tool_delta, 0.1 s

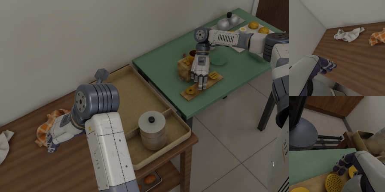R 184 936 880, 0 100 -1, -22 -1 -98, 54, tips 15 12 125, 24 81 126, 6 81 125, -10 40 66, -22 39 60. L -239 595 374, 0 100 0, 99 0 -13, 96, tips 15 12 123, 21 -106 124, 4 -106 125, -13 -107 122, -28 -104 102. Base. Camera 965, -8 75 66, 99 10 0

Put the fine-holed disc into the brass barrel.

R500500500500500500494t500504500i500497500m500497500r500500499l500500500 L500500500 B500500500
